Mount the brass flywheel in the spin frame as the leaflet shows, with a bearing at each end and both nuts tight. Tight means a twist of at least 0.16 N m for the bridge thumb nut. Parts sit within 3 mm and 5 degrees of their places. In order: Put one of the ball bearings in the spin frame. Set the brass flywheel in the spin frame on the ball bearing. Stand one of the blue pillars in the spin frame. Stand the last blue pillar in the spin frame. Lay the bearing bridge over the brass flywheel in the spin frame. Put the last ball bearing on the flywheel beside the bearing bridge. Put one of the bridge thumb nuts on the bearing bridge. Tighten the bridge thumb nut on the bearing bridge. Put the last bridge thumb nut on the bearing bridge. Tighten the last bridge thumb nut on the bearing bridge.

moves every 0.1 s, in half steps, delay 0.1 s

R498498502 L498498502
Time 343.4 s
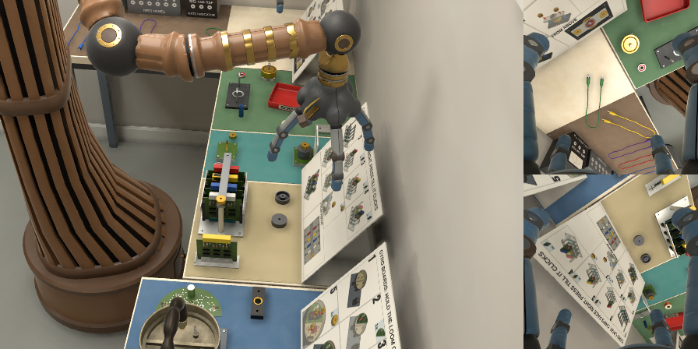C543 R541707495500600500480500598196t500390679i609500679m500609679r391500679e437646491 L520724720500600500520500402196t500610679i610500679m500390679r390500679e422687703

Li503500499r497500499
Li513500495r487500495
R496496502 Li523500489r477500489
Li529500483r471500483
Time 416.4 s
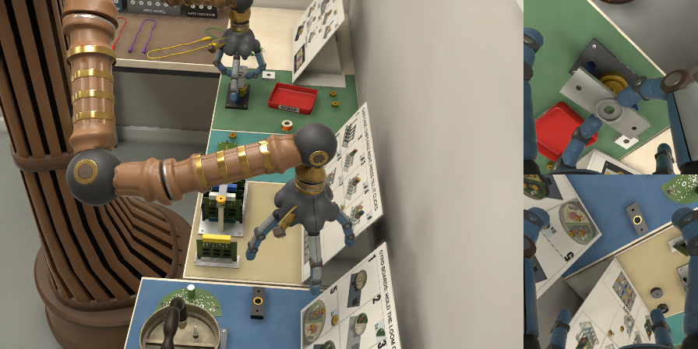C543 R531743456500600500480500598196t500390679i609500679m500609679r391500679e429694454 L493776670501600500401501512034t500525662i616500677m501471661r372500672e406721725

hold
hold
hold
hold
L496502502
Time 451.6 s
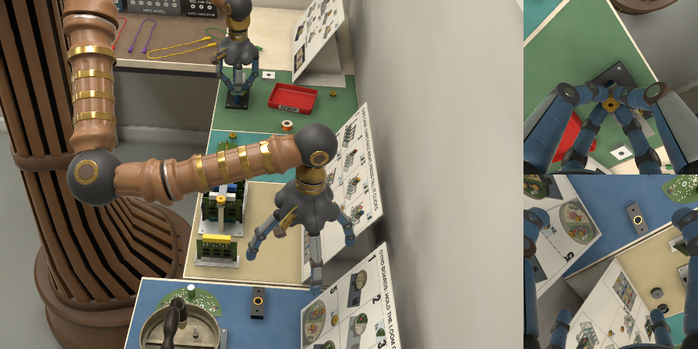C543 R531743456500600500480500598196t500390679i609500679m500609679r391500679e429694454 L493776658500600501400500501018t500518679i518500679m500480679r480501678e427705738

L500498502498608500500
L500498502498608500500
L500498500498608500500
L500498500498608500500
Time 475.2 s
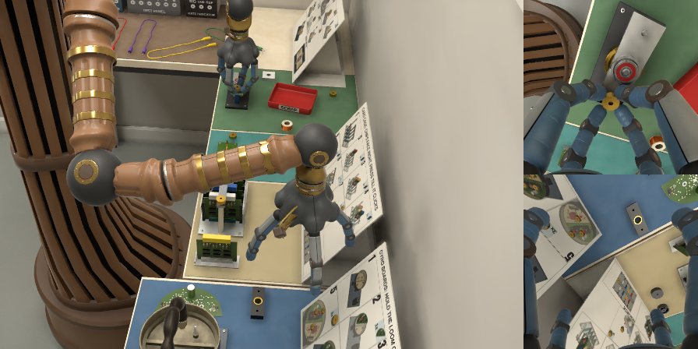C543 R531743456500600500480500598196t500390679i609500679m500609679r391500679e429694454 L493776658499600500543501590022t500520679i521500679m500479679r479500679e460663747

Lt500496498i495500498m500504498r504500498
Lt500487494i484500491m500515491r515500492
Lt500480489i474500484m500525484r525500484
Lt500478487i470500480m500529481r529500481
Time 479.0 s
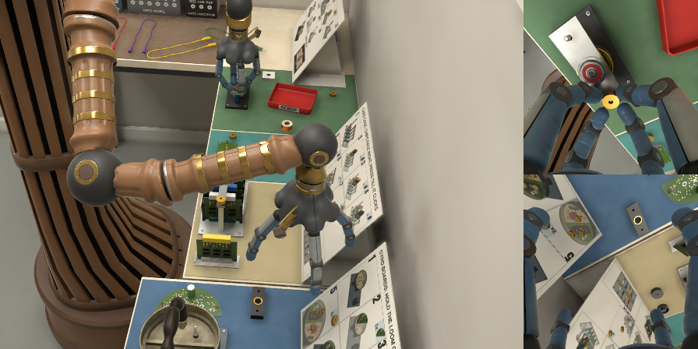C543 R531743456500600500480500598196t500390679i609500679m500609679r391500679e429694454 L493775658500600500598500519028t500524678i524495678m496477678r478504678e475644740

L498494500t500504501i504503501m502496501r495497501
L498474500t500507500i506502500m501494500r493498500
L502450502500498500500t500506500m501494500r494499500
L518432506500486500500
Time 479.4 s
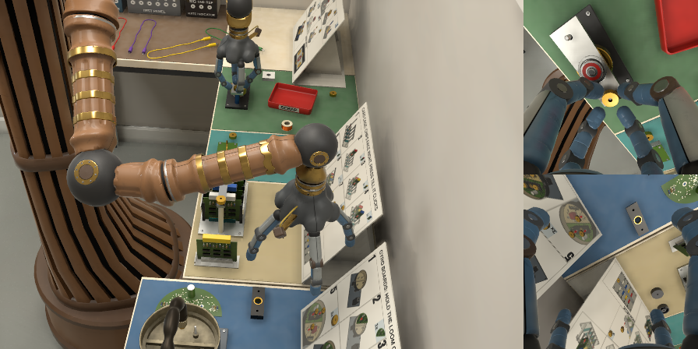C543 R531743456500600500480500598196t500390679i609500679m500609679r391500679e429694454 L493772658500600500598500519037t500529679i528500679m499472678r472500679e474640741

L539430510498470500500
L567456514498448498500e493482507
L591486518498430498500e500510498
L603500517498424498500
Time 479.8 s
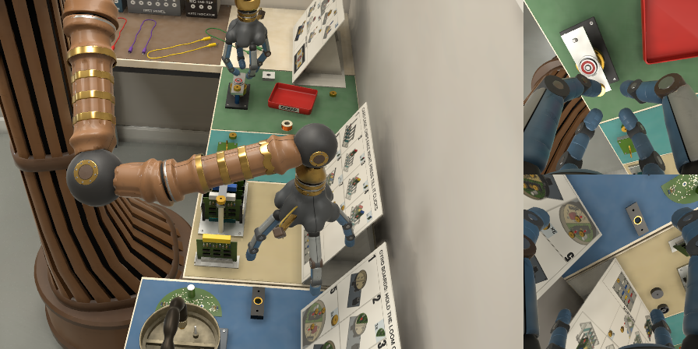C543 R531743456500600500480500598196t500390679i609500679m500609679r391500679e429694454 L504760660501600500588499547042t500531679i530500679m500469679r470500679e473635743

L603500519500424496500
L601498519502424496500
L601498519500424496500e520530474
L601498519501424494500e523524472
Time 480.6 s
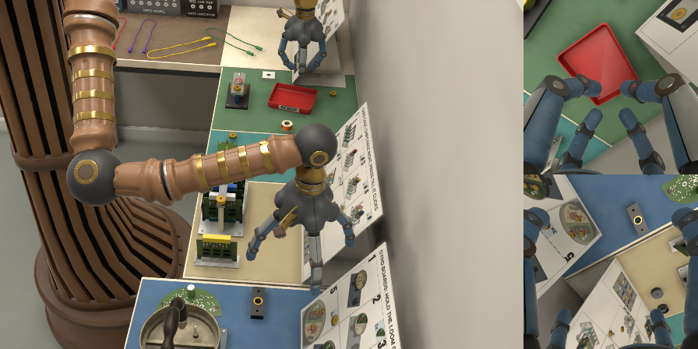C543 R531743456500600500480500598196t500390679i609500679m500609679r391500679e429694454 L551760668502600504489496599042t500531679i530500679m500469679r470500679e482648731

L601502519504424496500e542524431
L593514516504430496500e541530425
L579534515504440496500e535540421
L545564510502466496500e524548434
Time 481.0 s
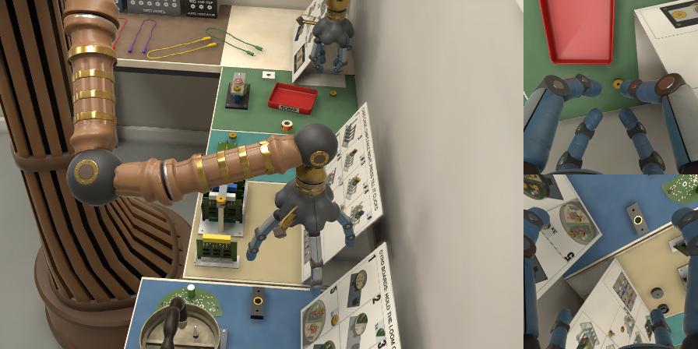C543 R531743456500600500480500598196t500390679i609500679m500609679r391500679e429694454 L570762672500600507443494582042t500531679i530500679m500469679r470500679e489652720

L512586505502490496500
L498576502
L496552502
L496526502
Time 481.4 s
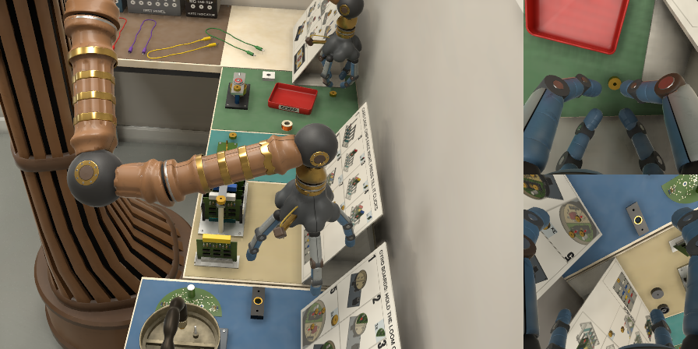C543 R532743456500600500480500598196t500390679i609500679m500609679r391500679e429694454 L576779673499600508430493571042t500531679i530500679m500469679r470500679e491664708

hold
hold
hold
L498516504
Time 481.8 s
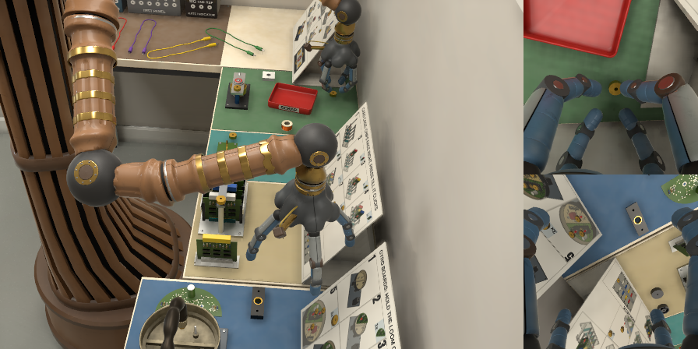C543 R531743456500600500480500598196t500390679i609500679m500609679r391500679e429694454 L576781673500600509431494572042t500531679i530500679m500469679r470500679e491665708

L498532504
L498538502
L498532502
L496524502
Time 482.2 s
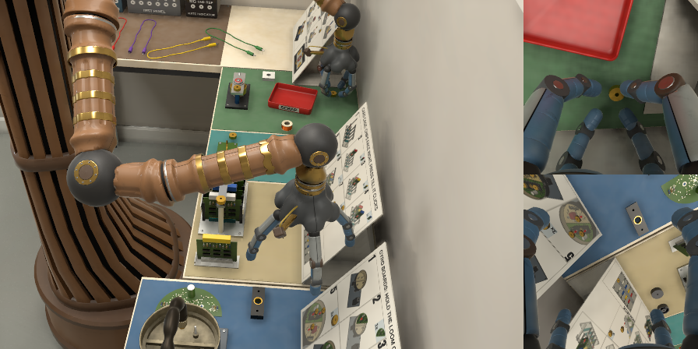C543 R531743456500600500480500598196t500390679i609500679m500609679r391500679e429694454 L576788673500600509431494572042t500531679i530500679m500469679r470500679e491670704

L496518500e502510480
Le503504484
Lt500498500i498500500m500502500r503500500
L498500500496500500500t500496500i496500500m500504500r505500500
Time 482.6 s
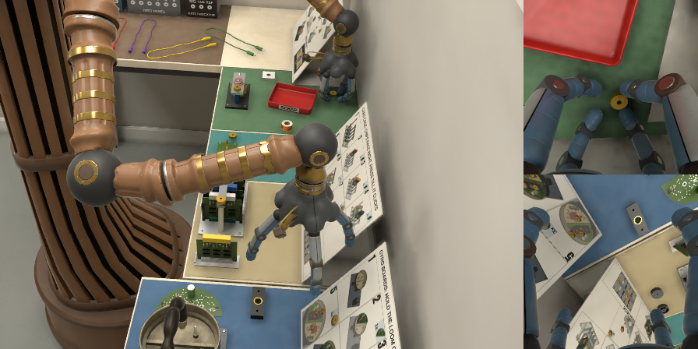C543 R531743456500600500480500598196t500390679i609500679m500609679r391500679e429694454 L576791673500600509431494572042t500531679i530500678m500470678r470500679e491671703

L496500496494500499500t500496500
L497500490492500499500t500499500i499500500m500501500r501500499
L497498484492500499500t500497498i496500498m500504498r505500497
L497498486492500499500t500496498i495500498m500505498r507500497
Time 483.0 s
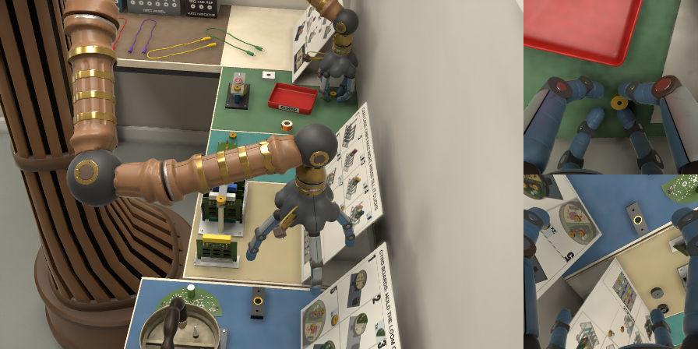C543 R531743456500600500480500598196t500390679i609500679m500609679r391500679e429694454 L576791672500600505431497572035t500528679i526500678m500473678r473500679e490672704

L497498488492500499500t500497498i496500498m500503498r505500498
L497498494t500499500i499500500m500501500r502501500
hold
Lt500501501i501500501r498500501
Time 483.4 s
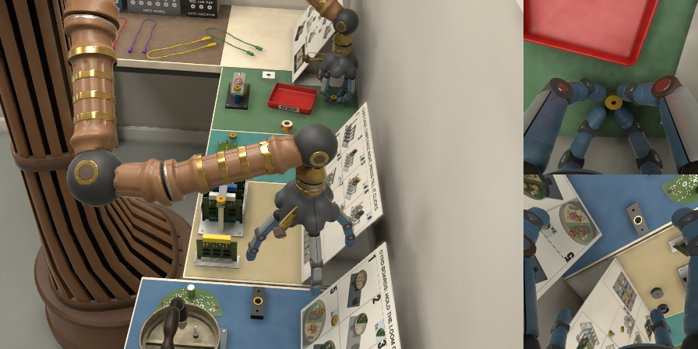C543 R531743456500600500480500598196t500390679i609500679m500609679r391500679e429694454 L576791669500600500431500572030t500525677i523500677m500476677r477500677e490672704

Lt500501500i502500500m500499500r497499500
L497498510t500502501i504500501m500497501r496500501
L497498516t500502501i504500501m500496501r496500501
L497498516t500502501i504500501
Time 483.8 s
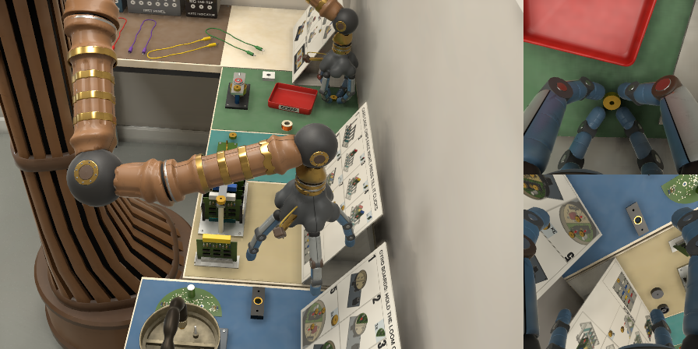C543 R531743456500600500480500598196t500390679i609500679m500609679r391500679e429694454 L576791670500600500431500572034t500527678i526500678m500474678r474500678e489673705

L497500510i502500501m500498501r498500501
Li502500501
Lm500499501
Lt500498500i498500500m500502500r502500500
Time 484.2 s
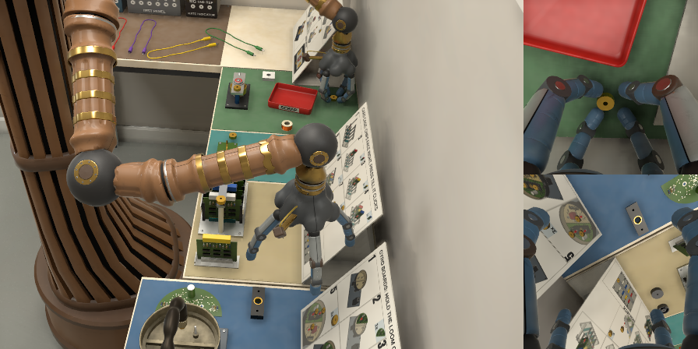C543 R531743456500600500480500598196t500390679i609500679m500609679r391500679e429694454 L576791672500600500431500572037t500528679i528500679m500472679r472500679e489673706

L498498502t500495500i495500500m500504500r505500500
Lm500505500
Lt500495500i495500500m500504500r505500500
Lt500495500i495500500m500505500r505500500
Li495500500m500505500r505500500
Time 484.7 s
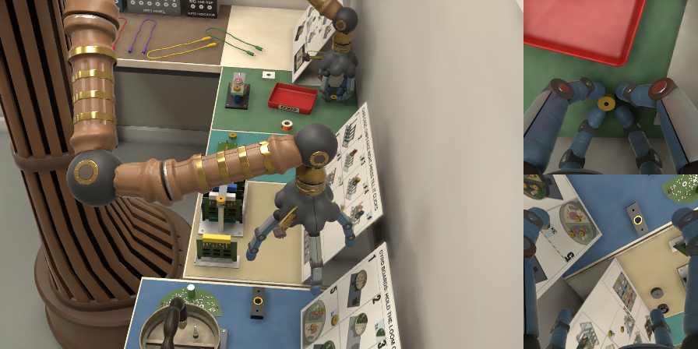C543 R531743456500600500480500598196t500390679i609500679m500609679r391500679e429694454 L576791672500600500431500572027t500522679i524500679m500476679r477500679e489673706

Lt500495500i500499500m501500500r505500500
Lt500495500r506500500
Lt500495500r506500499
Lt500499499i498500499m500502499r502500499
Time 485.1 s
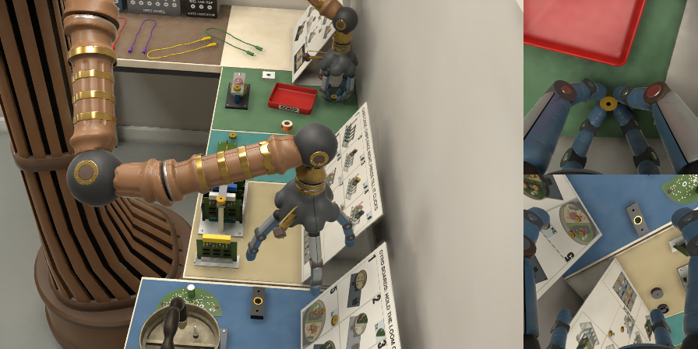C543 R531743456500600500480500598196t500390679i609500679m500609679r391500679e429694454 L576791672500600500431500572022t500517679i523500679m500476679r482500680e489673706

Lt500498498i492500497m500509497r504500497
Lt500495496i487500494m500514494r508500495
Lt500496498i491500496m500510496r506500497
Lm500508496r506499497
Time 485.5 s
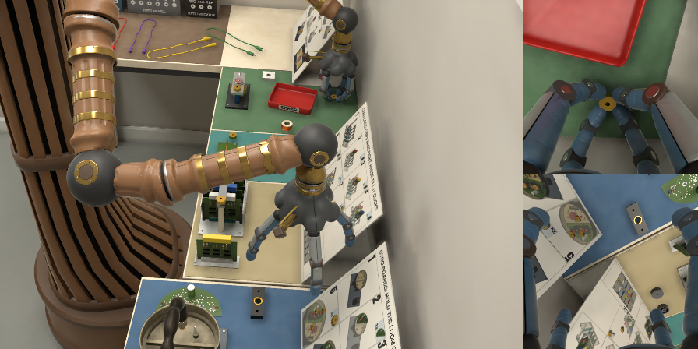C543 R531743456500600500480500598196t500390679i609500679m500609679r391500679e429694454 L576791672500600500431500572019t500516678i522500679m500478679r483500678e489673706

hold
Lm501508496
Li491499496
L498494500t500495498r507498497
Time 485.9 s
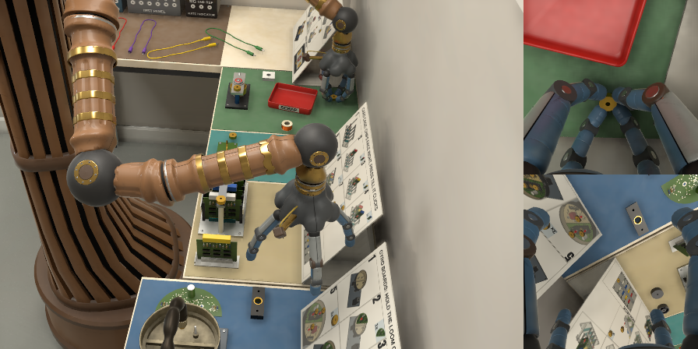C543 R531743456500600500480500598196t500390679i609500679m500609679r391500679e429694454 L576791672500600500431500572019t500517678i522501679m499478679r483500679e489673706

L498474500t500495497r507498496
L498448502m501509495e507468517
L498420504i490499495e507450529
L496400504i489499495m501511495r507499496e505446535
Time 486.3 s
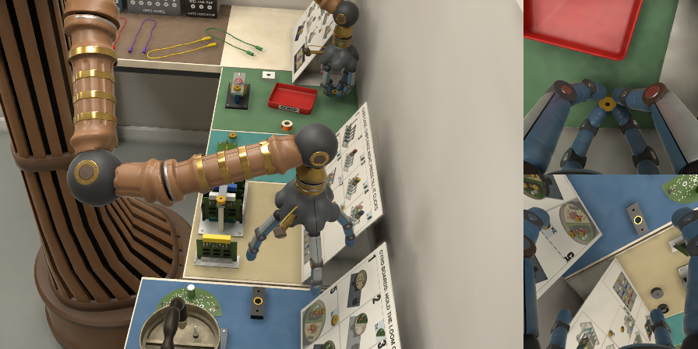C543 R532743456500600500480500598196t500390679i609500679m500609679r391500679e429694454 L576781672501600500431500572019t500516678i522501679m500478679r484500678e489666711

L496392502t500495497i488499494m501511495r508499496e503446532
L498392502e506442525
L498392502e506442521
L500390500e505444516
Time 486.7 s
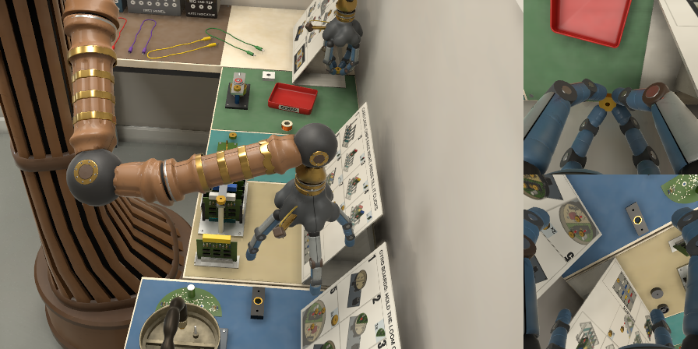C543 R531743456500600500480500598196t500390679i609500679m500609679r391500679e429694454 L576761672501600500431501572018t500516678i522501679m500478679r484500678e489656718

L498390502e505442514
L494396503498496502500e501444516
L471422505498480502500
L447456509500460502500
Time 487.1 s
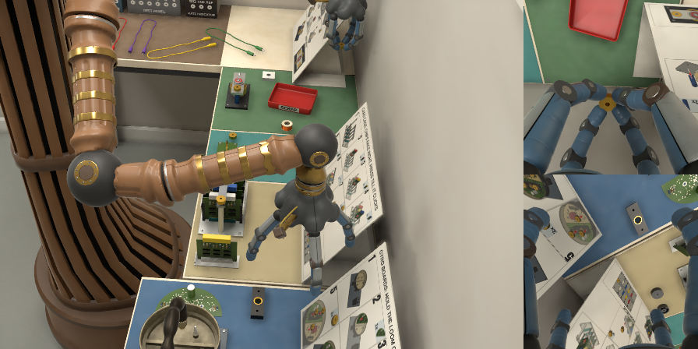C543 R531743456500600500480500598196t500390679i609500679m500609679r391500679e429694454 L575738672501600500429501570018t500516678i521501679m500478679r484500678e488642724

L425498511500442502500
L410530514498430502500e460516549
L404546514498426502500e458524546
L404546514498426502500e456526544
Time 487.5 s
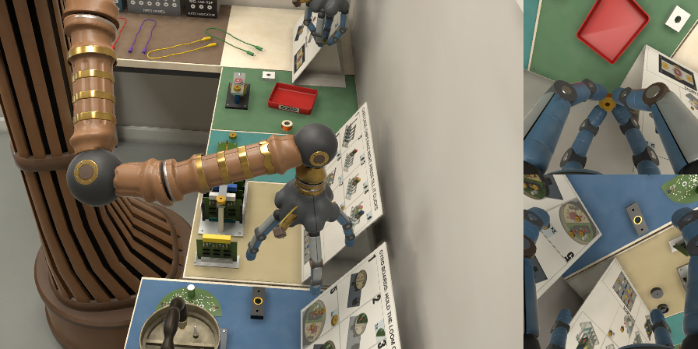C543 R531743456500600500480500598196t500390679i609500679m500609679r391500679e429694454 L556741674501600500403501524018t500516678i521501679m500478679r484500678e477641738

L404546514498426502500e454532542
L404544514500426502500t501495498m501512494r508498496e450532542
L404544514500426502500e448534540
L404544514500426502500e444542537
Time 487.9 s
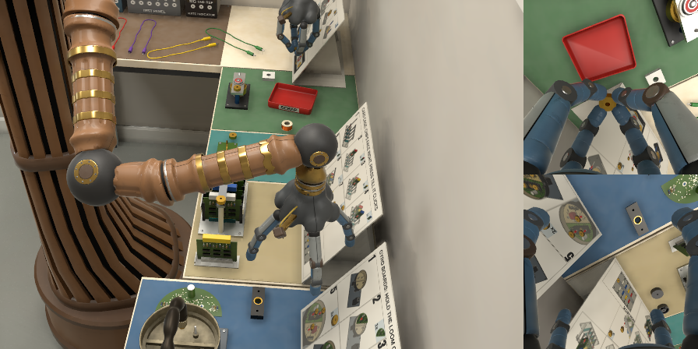C543 R531743456500600500480500598196t500390679i609500679m500609679r391500679e429694454 L535752677501600500405501468018t500516678i521501679m500478679r484500678e465648748

L404544516500426502500e441550533
L404546514498426500500e435550532
L404546514498428500500
L406544514500428502500
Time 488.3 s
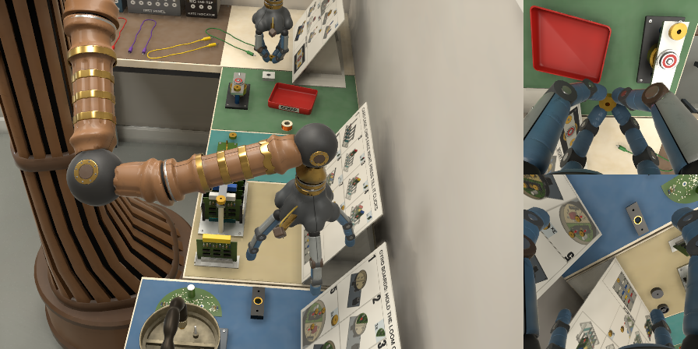C543 R531743456500600500480500598196t500390679i609500679m500609679r391500679e429694454 L514762679501600500437500422018t500516678i521501679m500478679r484500678e450659756

L408542514500428502500e424560519
L415540512500434502500e424556515
L435530508500450502500t501496498r507498497e439546509
L455520506500466500500e458532502
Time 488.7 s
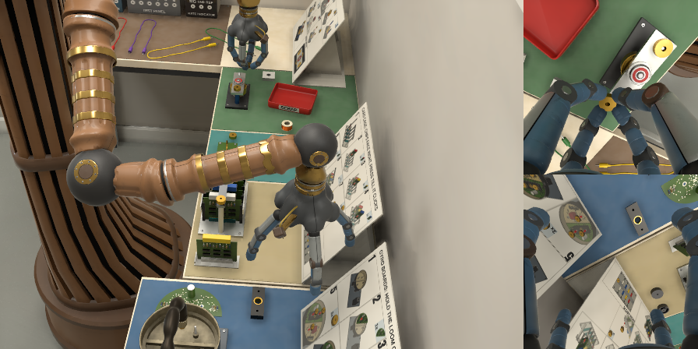C543 R531743456500600500480500598196t500390679i609500679m500609679r391500679e429694454 L497770681500600499481499402018t500516678i521501679m500478679r484500678e433671759

L476512504502482500500e480514502
hold
hold
hold
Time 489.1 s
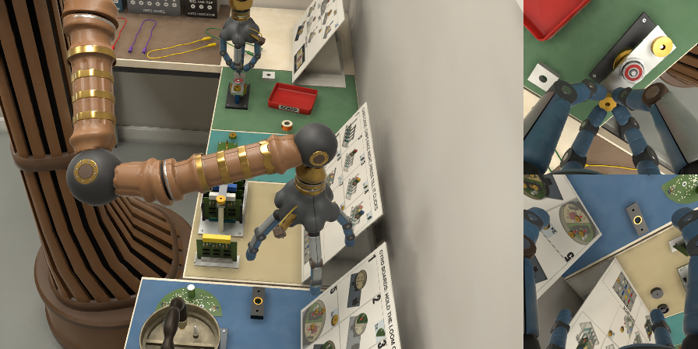C543 R531743456500600500480500598196t500390679i609500679m500609679r391500679e429694454 L494772682500600500489500401019t500516678i521501679m500478679r484499679e430673760

L496502500
L492506497
L492508497
L496512500
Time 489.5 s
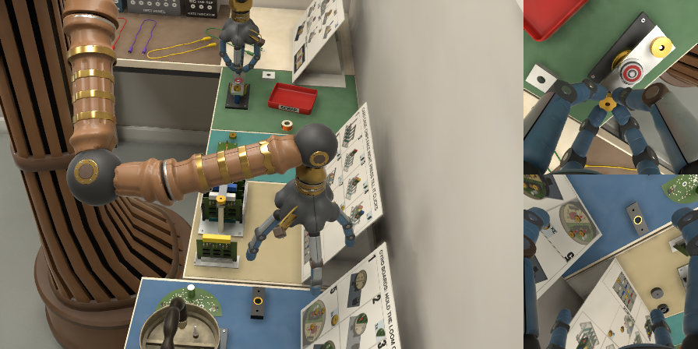C543 R531743456500600500480500598196t500390679i609500679m500609679r391500679e429694454 L493773681500600500489500401019t500516678i521501679m500478679r484499679e430674759

L498514502
L498512502
hold
hold
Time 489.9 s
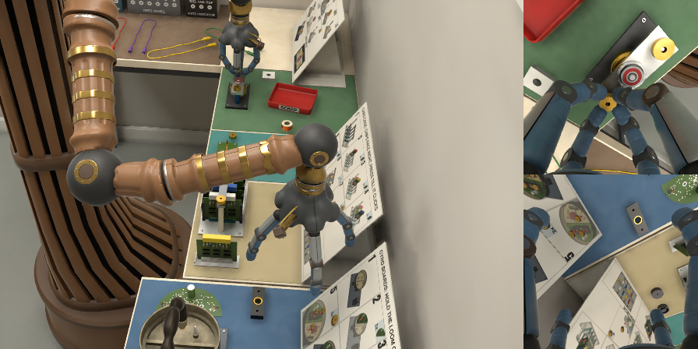C543 R531743456500600500480500598196t500390679i609500679m500609679r391500679e429694454 L493775681500600500489500401019t500516678i521501679m500478679r484500679e430675759

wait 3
Lt500498499i494499497m501506497r503499498
Lt500499500i499500500m500500501r501500500
Lt500501500i501500500m500499500r499500500
Lt500502500i502500500m500498500r498500500
Lt500502499i502500499m500498499r498499499
Lt500503500i503500500m500497500r497499500
Lt500507500i505499500m500496500r493500500
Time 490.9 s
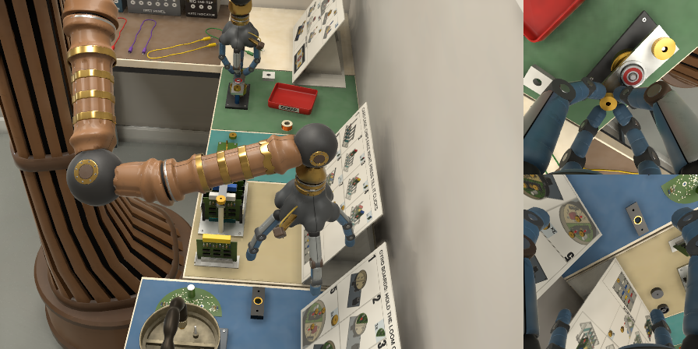C543 R531743456500600500480500598196t500390679i609500679m500609679r391500679e429694454 L493776681500600500489500401024t500520678i524501679m500476679r481500678e430675759

Lt500506500i503499500m500498500
Lt500504500i500499500m500501500
Lm500501500
L500500502
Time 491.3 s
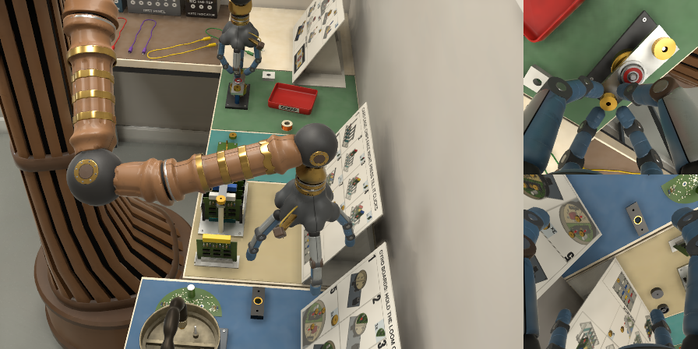C543 R531743456500600500480500598196t500390679i609500679m500609679r391500679e429694454 L493776681500600500489500401031t500525679i526500679m500475679r475500679e430675759

L502500504i499500500
L502500504
L502498504
hold
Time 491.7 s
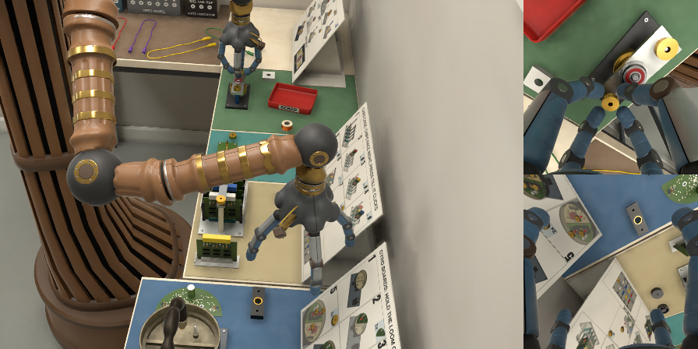C543 R531743456500600500480500598196t500390679i609500679m500609679r391500679e429694454 L494776682500600500489500401031t500525679i526500679m500475679r475500679e430675759

L498500502
Lt500498500i497500500m500503500r503500500
Lt500495500i495500500m500505500r505500500
hold
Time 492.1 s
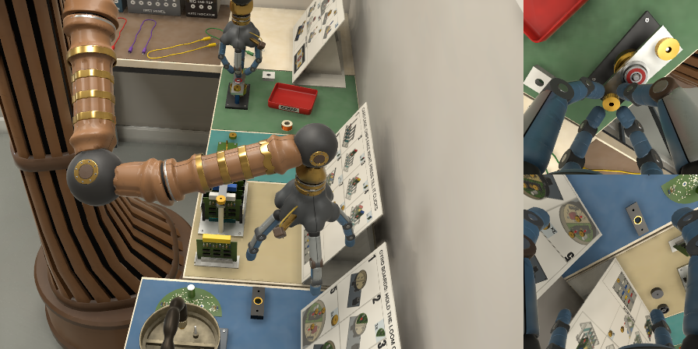C543 R531743456500600500480500598196t500390679i609500679m500609679r391500679e429694454 L494776682500600500489500401027t500523679i524500679m500477679r476500679e430675759

Lt500495500i495500500m500505500r505500500
Lt500501500i495500500m500505500r505500500
Lt500501500i495500500m500505500r501500500
Lt500497499i497500498m500504498r504500498
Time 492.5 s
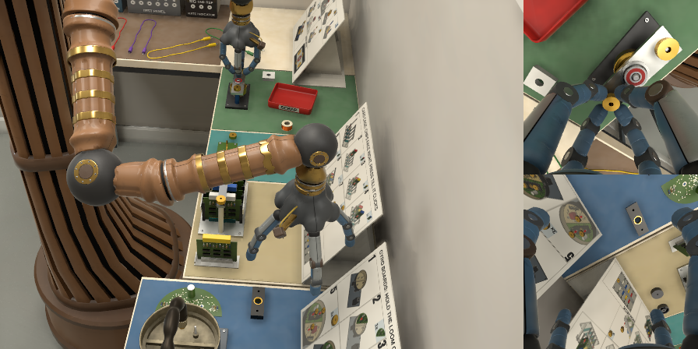C543 R531743456500600500480500598196t500390679i609500679m500609679r391500679e429694454 L494775682500600500489500401022t500522679i520500680m500481680r479500680e430675759

Lt500493497i493500495m500507495r508500495
Lt500491496i490500493m500510493r512500493
Lt500494497i492500495m500508495r509500495
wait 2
L498498502498542500500e526466506
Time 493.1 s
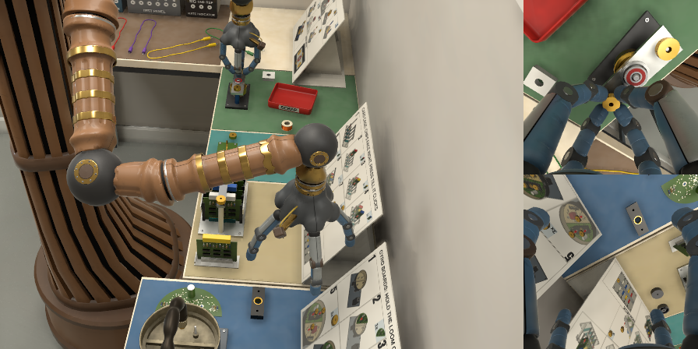C543 R531743456500600500480500598196t500390679i609500679m500609679r391500679e429694454 L494776682500600500489500401020t500520679i519500678m500481678r480500679e430675759

L498498502498586500500
L498498502500602500500e556428505
L498498502500604500500t500493496i490500495m501510495r510499495
L498498502500604500500t500492496i489500495m501511495r511499495e557430495
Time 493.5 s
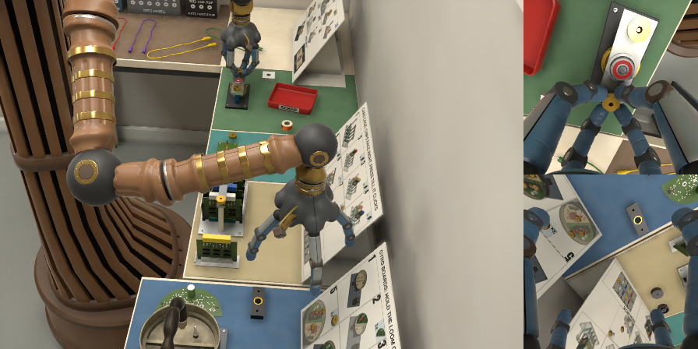C543 R531743456500600500480500598196t500390679i609500679m500609679r391500679e429694454 L494776682500600500433500426020t500520679i519500678m499481678r480500679e441661760

L498498502498602500500e557428491
L498498502498602500500t500492496m501511494r511499494
L498498502500602500500e554436483
L498498502500602500500e556436477
